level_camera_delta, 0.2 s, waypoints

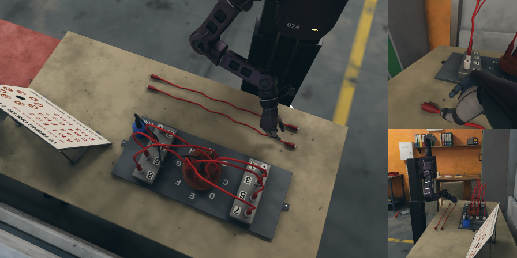R 306 1121 490, 55 79 -28, -45 0 -89, 13, tips 13 21 104, 12 57 106, 5 36 62, -8 34 55, -18 33 50. Base. Camera 1178, 0 91 41, 100 1 0

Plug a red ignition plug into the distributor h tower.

R507504496500500500503t499498500i500502500m500500499r500500500l500500499 B500500500
